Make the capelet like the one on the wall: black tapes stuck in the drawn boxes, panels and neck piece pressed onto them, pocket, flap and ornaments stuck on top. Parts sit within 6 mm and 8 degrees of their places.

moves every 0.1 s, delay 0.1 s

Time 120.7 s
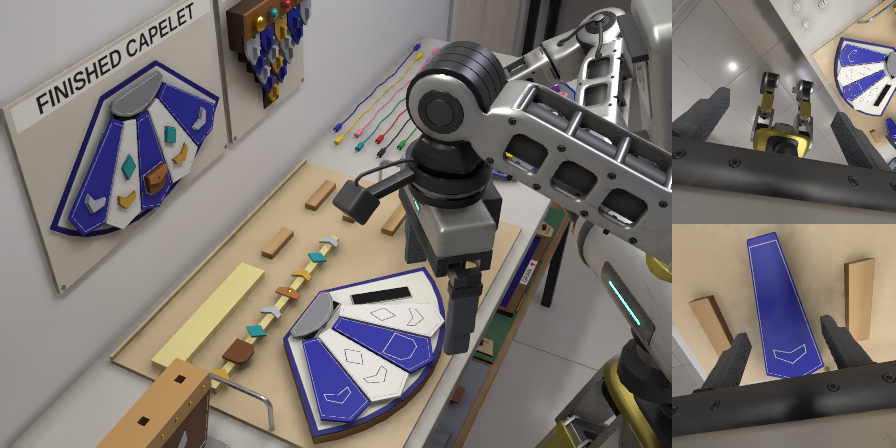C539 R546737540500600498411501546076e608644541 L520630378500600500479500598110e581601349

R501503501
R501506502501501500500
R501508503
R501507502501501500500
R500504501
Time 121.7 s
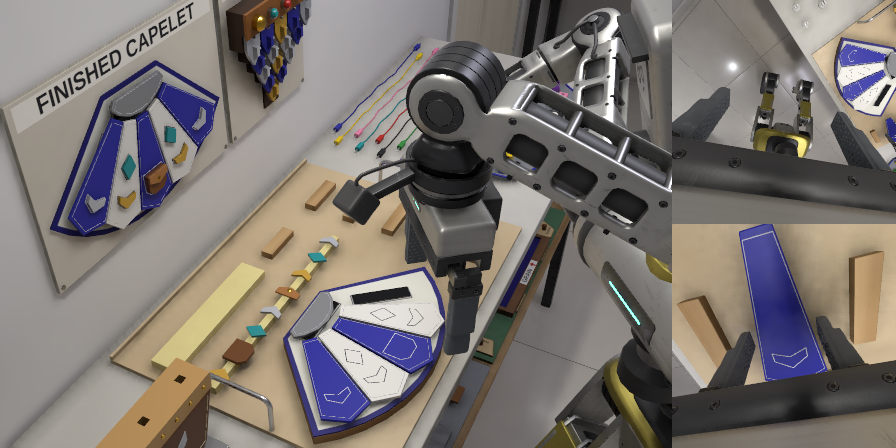C539 R547740541500600500412500548058e606645541 L520630378500600500479500598110e581601349

hold
hold
hold
hold
R500493499
R498486496500502500495
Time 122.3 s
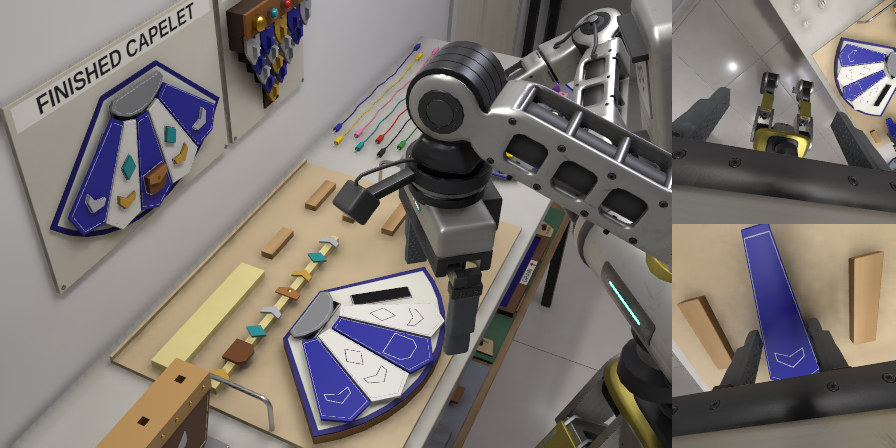C539 R547740541500600500412500548049e607644541 L520630378500600500479500598110e581601349

R491482482500509499500
R483482466499518498500
R475488452498525498500
R470495443498529498500e465519513
R469499439498531498500
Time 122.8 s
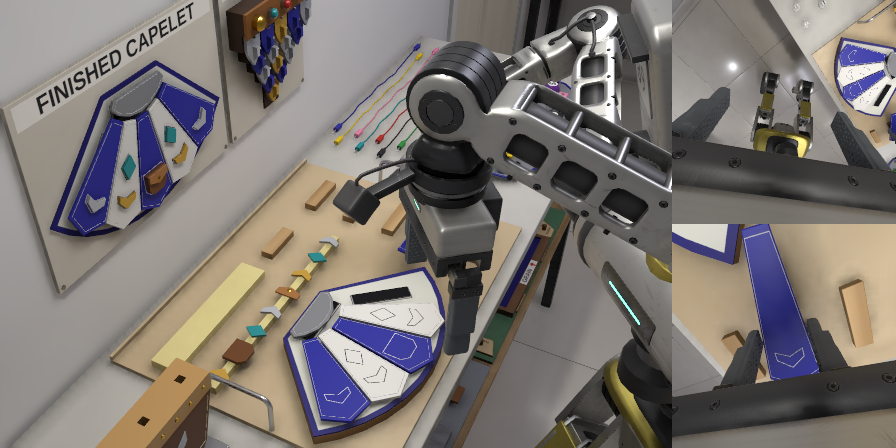C539 R538732524502600498430503571049e597648544 L520630378500600500479500598110e581601349

R469500440497532499500
R472502445497529499500
R476503453497525499500
R483505468498517500500
R490506482499510500500
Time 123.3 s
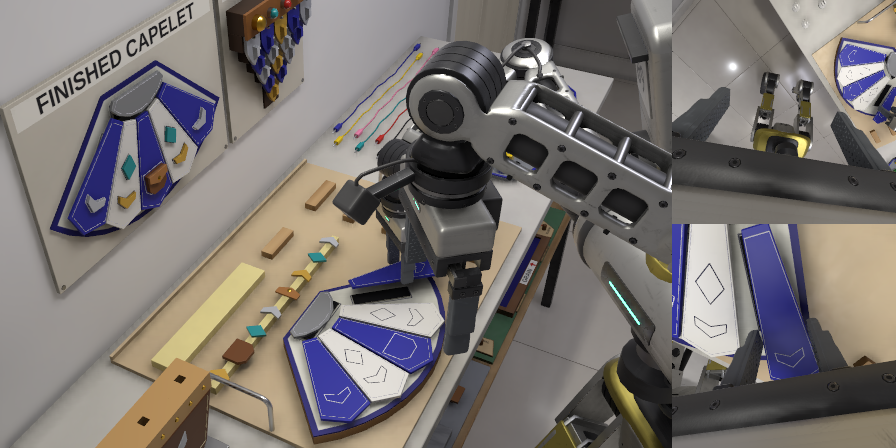C539 R523733495502600492474509596049e573664546 L520630378500600500479500598110e581601349

R496504492499505500500
R499501498
hold
hold
R500504501
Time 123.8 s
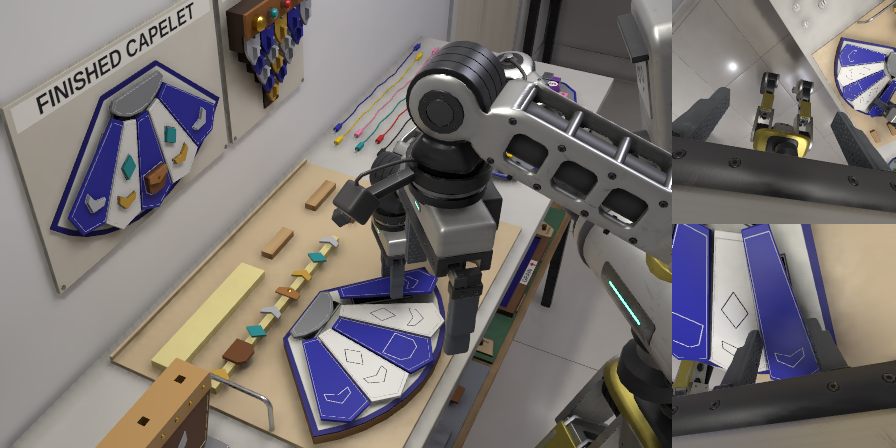C539 R521734492502600491481509598049e572665546 L520630378500600500479500598110e581601349

R501507501
R501507500
R500506500
R500504500500501500500
R500502500500501500516
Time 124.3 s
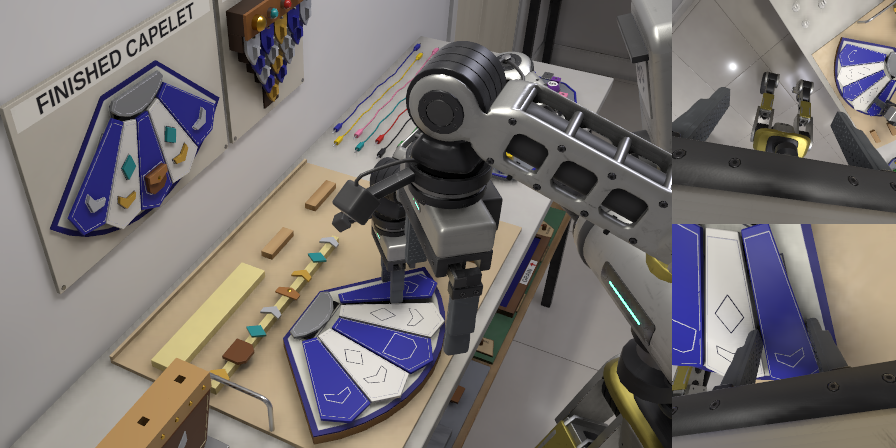C539 R521737492502600491481509598049e571666546 L520630378500600500479500598110e581601349

hold
hold
hold
R500500500501500500500
R498498499505499501500
R496496499509499502500
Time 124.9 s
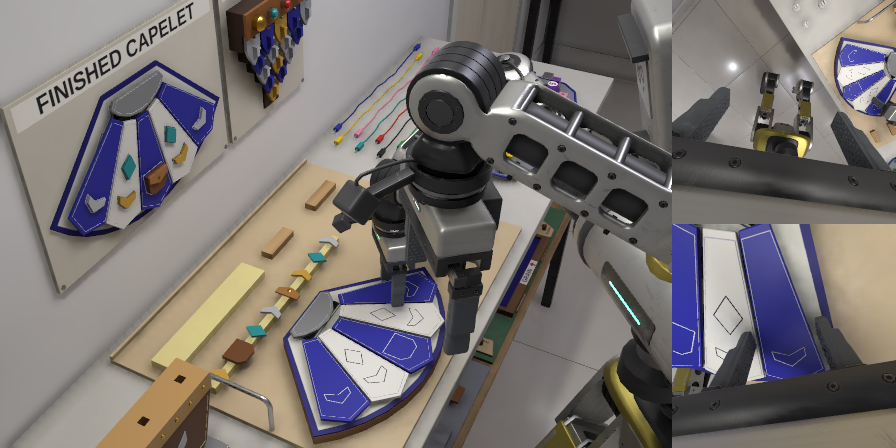C539 R521737493502600493481508598065e571666546 L520630378500600500479500598110e581601349

R497496499507500501500
R498498500502500500460
R500500500500500500460
R500501500500500500460
R500502500500500500478
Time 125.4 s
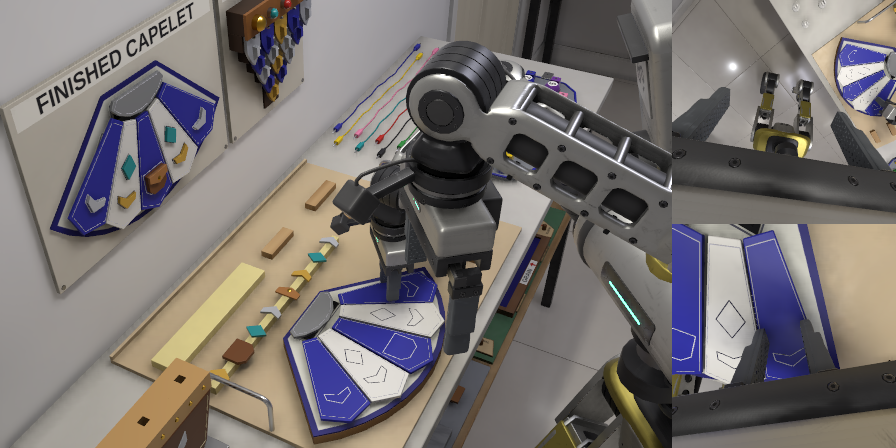C539 R520736492500600500481500598025e567669545 L520630378500600500479500598110e581601349

R500503500
R501504500
R500503500
hold
R500502501
R500502502
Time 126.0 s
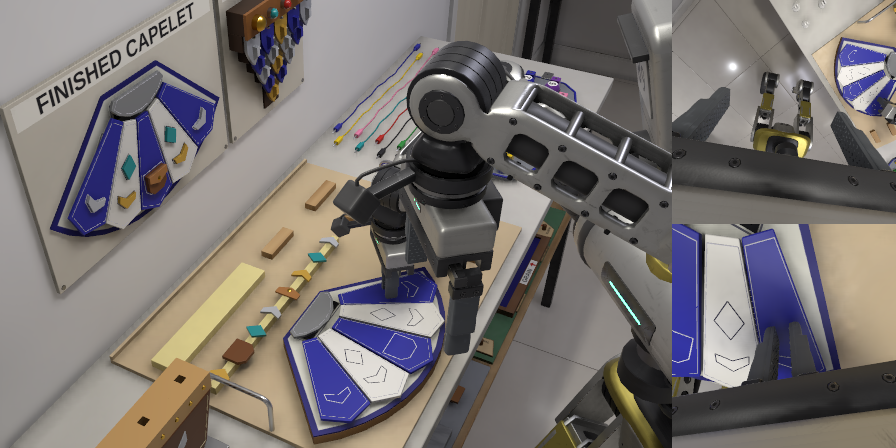C539 R520737492500600500481500598013e568669545 L520630378500600500479500598110e581601349

hold
R499502503
hold
R499502504
hold
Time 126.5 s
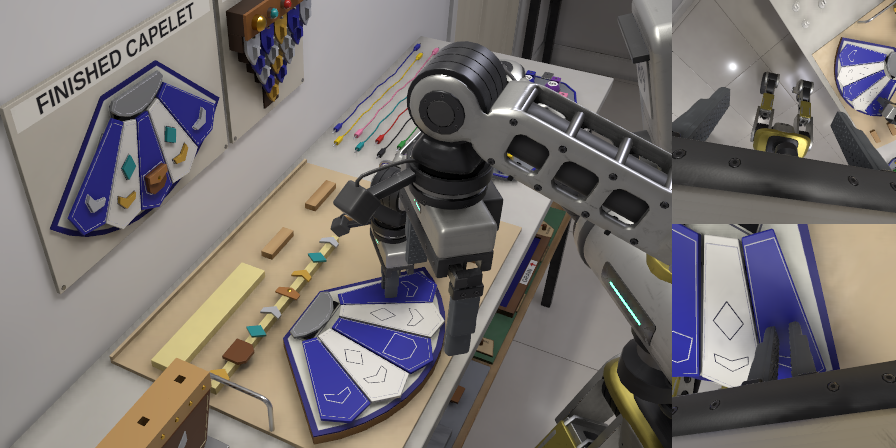C539 R520737492500600500480500598013e568669545 L520630377500600500479500598110e581601349

hold
R499503504
hold
R499503505
hold
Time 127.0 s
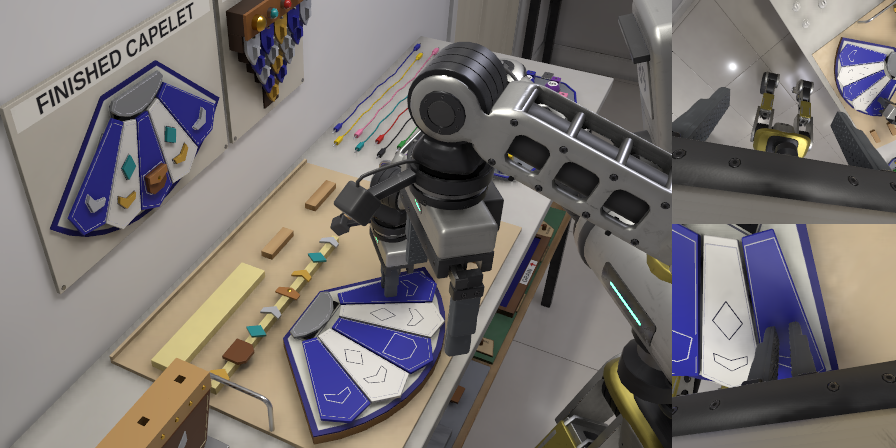C539 R520737493500600499480501598012e568668545 L520630377500600500479500598110e581601349

R499503505
R499503505
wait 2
R498497503501500500500
R493491500501498500500
R479490489501491500500
